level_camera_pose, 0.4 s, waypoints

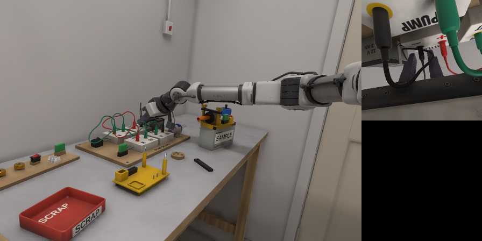R -126 234 925, -61 63 48, -60 2 -80, 23. Base. Camera 1079, 2 23 97, 100 -10 0
R469559481439563548440502420023 B500500500

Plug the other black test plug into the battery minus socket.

R475548477
